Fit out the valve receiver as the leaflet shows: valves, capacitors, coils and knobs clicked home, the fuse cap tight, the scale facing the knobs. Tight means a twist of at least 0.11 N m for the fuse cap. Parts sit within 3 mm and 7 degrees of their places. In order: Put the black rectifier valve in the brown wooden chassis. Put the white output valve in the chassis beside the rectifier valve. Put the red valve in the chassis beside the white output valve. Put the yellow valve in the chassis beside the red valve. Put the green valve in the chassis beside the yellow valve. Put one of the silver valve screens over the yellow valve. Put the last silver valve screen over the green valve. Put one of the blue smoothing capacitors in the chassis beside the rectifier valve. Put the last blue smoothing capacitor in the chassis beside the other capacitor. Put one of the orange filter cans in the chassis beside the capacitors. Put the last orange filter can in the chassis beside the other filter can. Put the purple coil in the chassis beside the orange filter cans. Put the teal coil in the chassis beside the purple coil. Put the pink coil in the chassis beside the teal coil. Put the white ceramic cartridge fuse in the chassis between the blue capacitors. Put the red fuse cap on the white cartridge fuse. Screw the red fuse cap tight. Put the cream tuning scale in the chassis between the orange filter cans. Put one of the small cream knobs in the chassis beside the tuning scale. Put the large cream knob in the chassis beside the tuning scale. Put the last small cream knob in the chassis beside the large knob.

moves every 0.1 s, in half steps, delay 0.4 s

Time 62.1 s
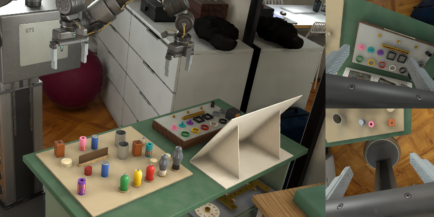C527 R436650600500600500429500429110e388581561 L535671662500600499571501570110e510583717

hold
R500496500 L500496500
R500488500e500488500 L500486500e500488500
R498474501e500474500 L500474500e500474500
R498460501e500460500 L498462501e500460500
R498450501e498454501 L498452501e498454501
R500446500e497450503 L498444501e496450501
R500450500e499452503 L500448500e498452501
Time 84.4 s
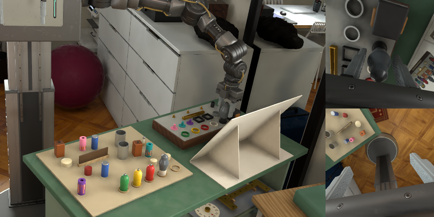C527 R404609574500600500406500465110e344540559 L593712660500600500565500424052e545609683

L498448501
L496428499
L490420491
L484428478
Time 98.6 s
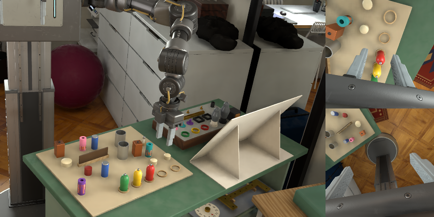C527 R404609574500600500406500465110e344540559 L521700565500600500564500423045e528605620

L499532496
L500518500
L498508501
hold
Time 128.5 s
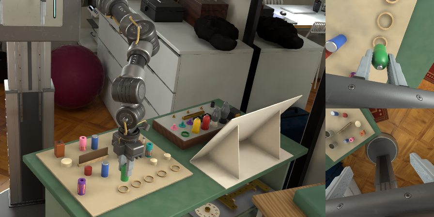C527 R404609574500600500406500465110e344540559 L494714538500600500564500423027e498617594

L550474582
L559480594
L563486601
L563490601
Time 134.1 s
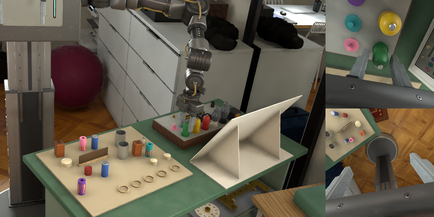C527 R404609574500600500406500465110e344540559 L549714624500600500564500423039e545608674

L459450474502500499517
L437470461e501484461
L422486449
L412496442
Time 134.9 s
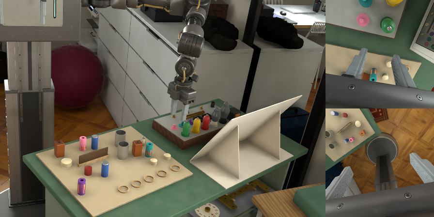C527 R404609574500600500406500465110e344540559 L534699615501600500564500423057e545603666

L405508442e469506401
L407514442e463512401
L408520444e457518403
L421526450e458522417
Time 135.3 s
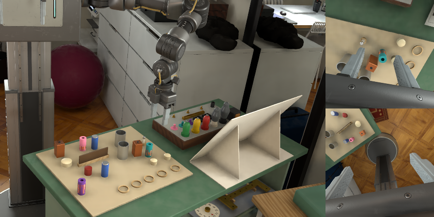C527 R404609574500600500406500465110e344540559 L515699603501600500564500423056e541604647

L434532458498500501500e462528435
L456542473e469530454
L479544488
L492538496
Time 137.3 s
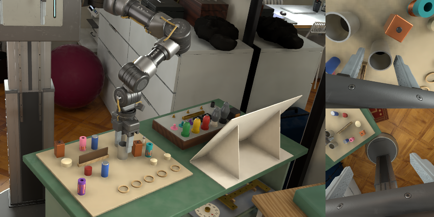C527 R404609574500600500406500465110e344540559 L489722587500600500564500423056e527620622

L500498500500500500460
L500500500500500500460
L500500500500500500460
L500498500500500500490
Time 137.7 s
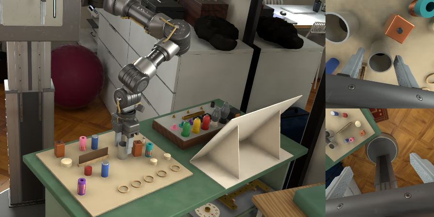C527 R404609574500600500406500465110e344540559 L489722587500600500564500423056e527621622

L500492500500500500490
L500482500500500500490
L498466501
L498452501
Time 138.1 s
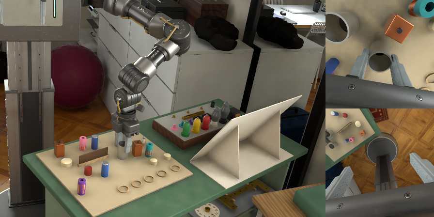C527 R404609574500600500406500465110e344540559 L489722587500600500564500423040e527621622

L499444498
L500446500
L500458500e504468499
L500474500
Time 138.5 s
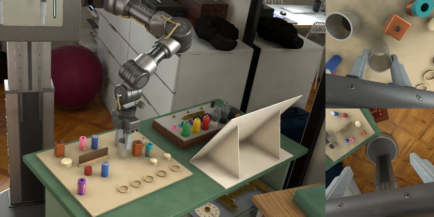C527 R404609574500600500406500465110e344540559 L489716587500600500564500423040e529617623

L498488501
hold
hold
L500500500
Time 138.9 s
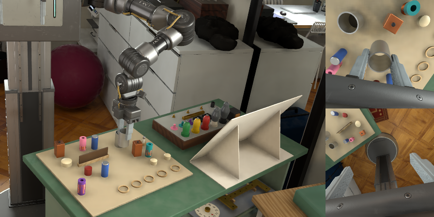C527 R404609574500600500406500465110e344540559 L489708587500600500564500423040e530611623

hold
L500494500
L503482501
L512462509
L528444520
L548436534
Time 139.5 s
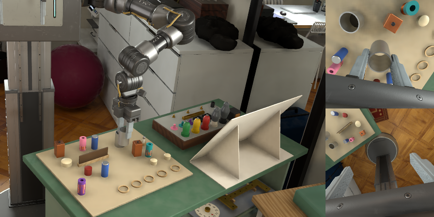C527 R404609574500600500406500465110e344540559 L489707587500600500564500423040e530610623

Re498500501 L572442549e539442575
L587454558e542448593
L592466563e539466605
L596476566e532488608
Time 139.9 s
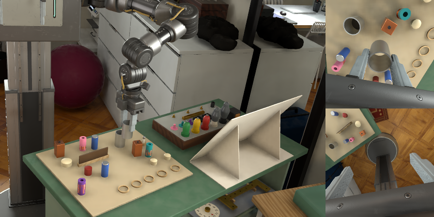C527 R404609574500600500406500465110e344540559 L494697590500600500564500423040e534604630

L597484563e528494609
L597490563e520502605
L597492565e511504596
L598496567e508506595
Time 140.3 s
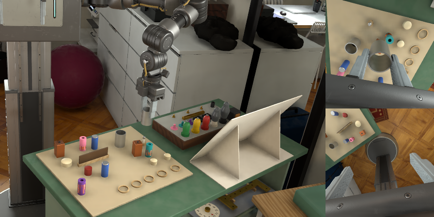C527 R404609574500600500406500465110e344540559 L513689603500600500564500423040e542596651

L597496565
L597498565
L595500564
L586502556
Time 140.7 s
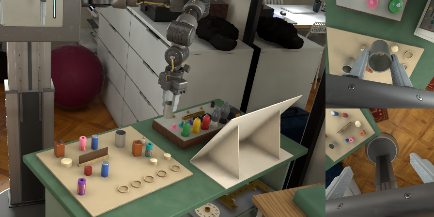C527 R404609574500600500406500465110e344540559 L533688616500600500564500423040e545597671

L574506548
L553516534
L530528519
L511534507
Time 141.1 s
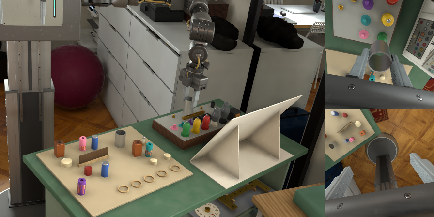C527 R404609574500600500406500465110e344540559 L553688628500600500564500423040e545599685

L503530501500500500500
L500520500
hold
hold
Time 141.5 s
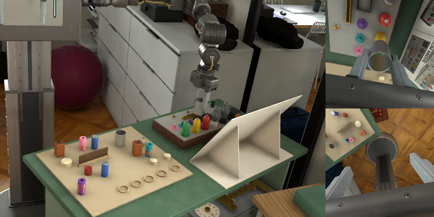C527 R404609574500600500406500465110e344540559 L561693633500600500564500423040e544601687

hold
L500502500
L499506498
L499514498
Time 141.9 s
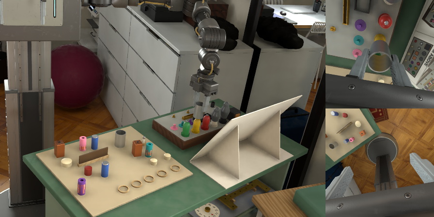C527 R404609574500600500406500465110e344540559 L561695633500600500564500423040e545602687

L500520500
L500534500
L498548501
L498552501
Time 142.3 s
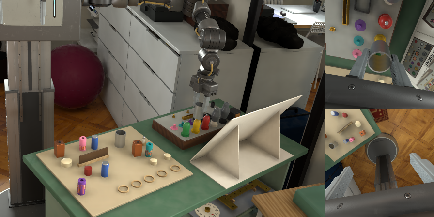C527 R404609574500600500406500465110e344540559 L561697633500600500564500423040e545602686

L500546500
L500534500
L500522500
L500514500
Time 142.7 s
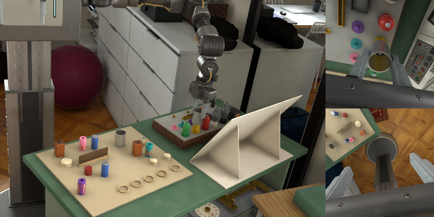C527 R404609574500600500406500465110e344540559 L561706633500600500564500423040e545604683

L500510500
hold
hold
hold
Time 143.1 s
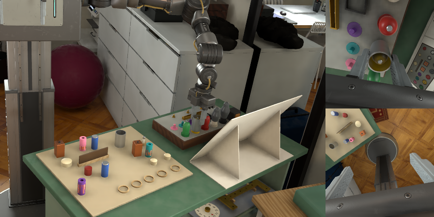C527 R404609574500600500406500465110e344540559 L561711633500600500564500423040e545606681

L500504500
L498510501500500500514
L498508501500500500512
hold
hold
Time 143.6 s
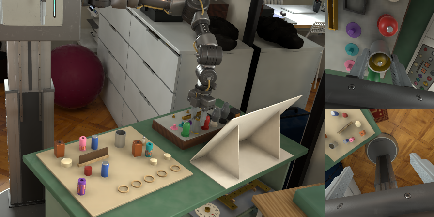C527 R404609574500600500406500465110e344540559 L561712633500600500564500423040e545606681

L500498500
L500488500
L498474501
L492452496
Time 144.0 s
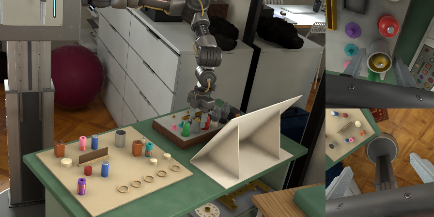C527 R404609574500600500406500465110e344540559 L561713633500600500564500423052e545607680

L481438494
L461440486
L439454479500500500505
Re500502500 L415474469e503488484
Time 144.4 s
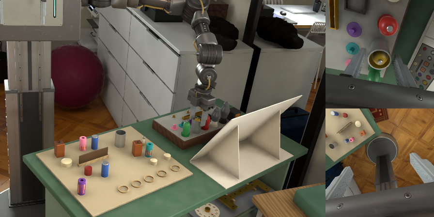C527 R404609574500600500406500465110e344540559 L560708633500600500564500423052e545605682

L398490464
L390498459
L389502461
L389504461
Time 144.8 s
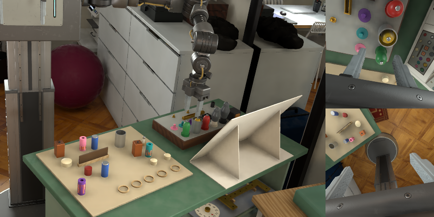C527 R404609574500600500406500465110e344540559 L549699629500600499564499423057e545603684

L389504461e497500414
L389506461e493496403
L390508460e487502397
L390512460500500500500
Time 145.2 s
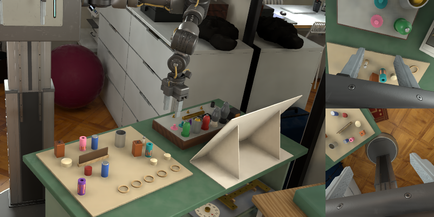C527 R404609574500600500406500465110e344540559 L527699622500600500564499423057e545603673

L393516462
L403526467
L417534470
L445540481
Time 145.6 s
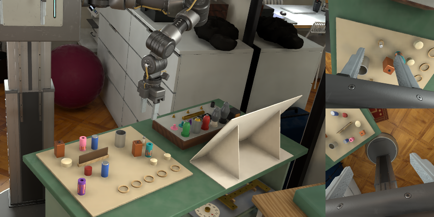C527 R404609574500600500406500465110e344540559 L504701614501600500564499423057e542603651

L469544490
L489538498
L498528501
L501514502
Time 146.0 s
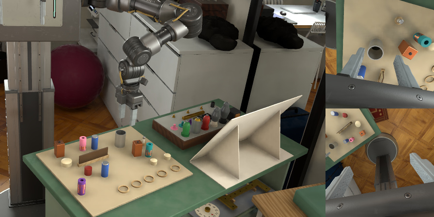C527 R404609574500600500406500465110e344540559 L487707608500600500564500423057e535610633

hold
hold
hold
hold
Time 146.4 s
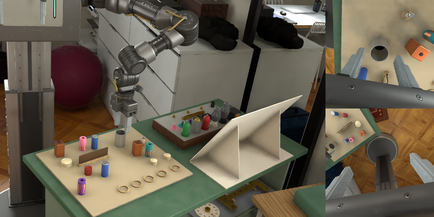C527 R404609574500600500406500465110e344540559 L486713608500600500564500423057e534614631

L497510499
L497522497e492510490
L495534498
L497538497
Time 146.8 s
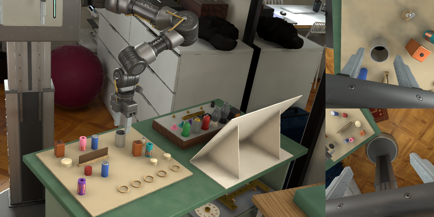C527 R404609574500600500406500465110e344540559 L486713608500600500564500423057e534614631

L497534499
L500522500
L500510500
hold
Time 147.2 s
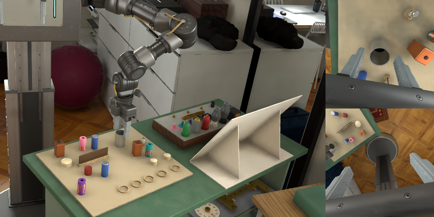C527 R404609574500600500406500465110e344540559 L485719607500600500564500423057e532618630

hold
L498500501500500500460
L500500500500500500460
L500500500500500500460
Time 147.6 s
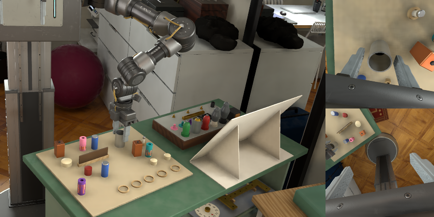C527 R404609574500600500406500465110e344540559 L485722607500600500564500423057e532620630

L500500500500500500460
L500500500500500500490
L500500500500500500490
L500498500500500500490
L500494500
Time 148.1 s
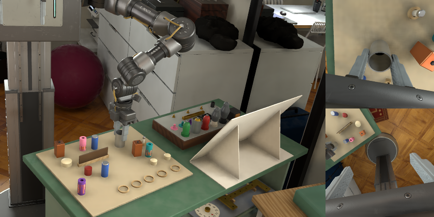C527 R404609574500600500406500465110e344540559 L485722607500600500564500423040e532620630

L500488500
L498474501
L498464501
L500458500
L500460500
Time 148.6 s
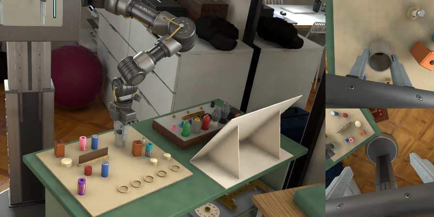C527 R404609574500600500406500465110e344540559 L485721607500600500564500423040e532620630

L500470500
L498482501
hold
L500496500
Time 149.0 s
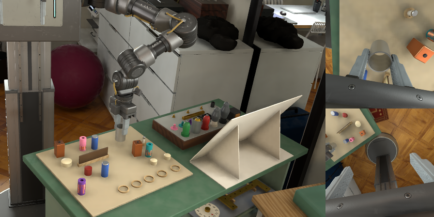C527 R404609574500600500406500465110e344540559 L485713607500600500564500423040e533615630

hold
hold
hold
L500488500
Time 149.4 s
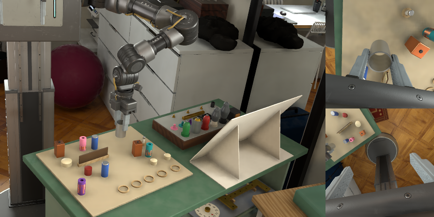C527 R404609574500600500406500465110e344540559 L485711607500600500564500423040e533613630

L503474501
L512450504e510456511
L528432507
L552424515
L574430523
L592446527
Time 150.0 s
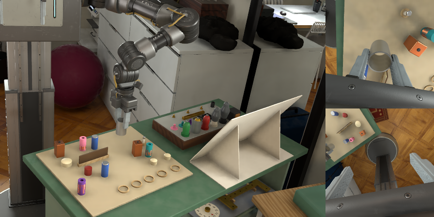C527 R404609574500600500406500465110e344540559 L486706607500600500564500423040e535609631

L603460527
L608472529
L609482531
L608488529e510494588
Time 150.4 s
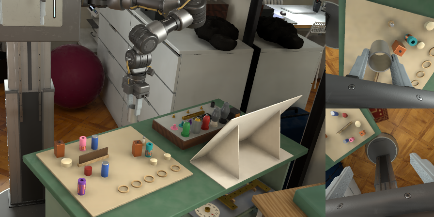C527 R404609574500600500406500465110e344540559 L500692611500600500564500423040e541599648

L611494531
L608498529
L604502529
L592506525
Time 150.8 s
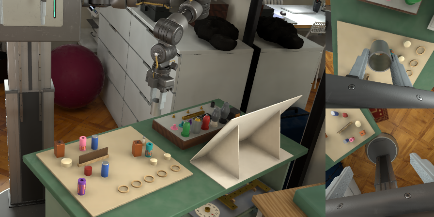C527 R404609574500600500406500465110e344540559 L522688617500600500564500423040e545597669

L571514519
L545524512
L521532505
L506530500
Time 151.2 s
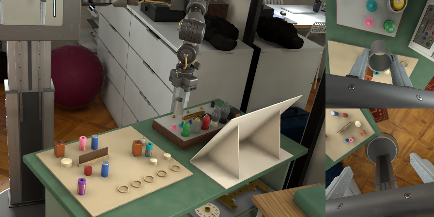C527 R404609574500600500406500465110e344540558 L543688622500600500564500423040e545598679

L500524500500500500500
L500514500
hold
hold
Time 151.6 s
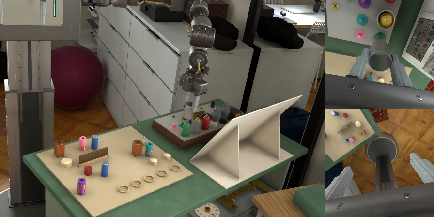C527 R404609574500600500406500465110e344540558 L550694624500600500564500423040e545600680

hold
L497500499
L497504499
L499512498
L500520500
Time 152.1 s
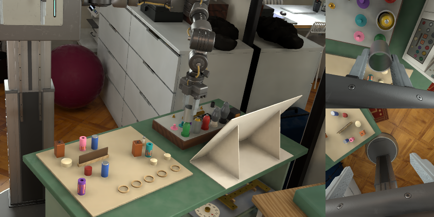C527 R404609574500600500406500465110e344540558 L550696624500600500564500423040e545601679

L501536502
L500548500
L500552500
L500546500
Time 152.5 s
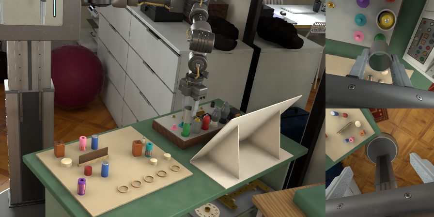C527 R404609574500600500406500465110e344540558 L549698624500600500564500423040e545602678

L501536502e501506485
L498522501
L500512500
L499508503
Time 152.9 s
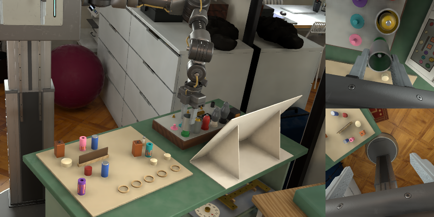C527 R404609574500600500406500465110e344540558 L550708624500600500564500423040e545605675

L500506500
hold
hold
hold
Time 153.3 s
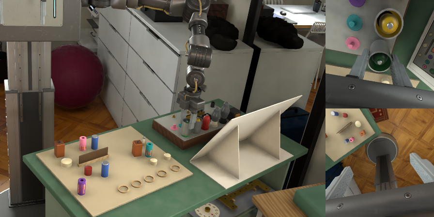C527 R404609574500600500406500465110e344540559 L549712624500600500564500423040e545605673

L498504501
L498508501500500500514
L500508500500500500512
L500504500
hold
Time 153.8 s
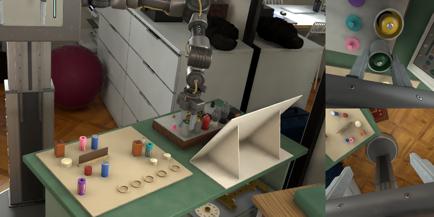C527 R404609574500600500406500465110e344540559 L550712624500600500564500423040e545606673

L498498501
L498486501
L497472499
L490450497
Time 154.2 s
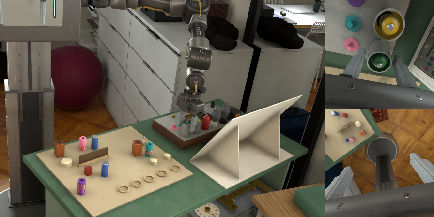C527 R404609574500600500406500465110e344540559 L550713624500600500564500423052e545606672

L479432495
L459430487
L440442481502498499489
L416464473
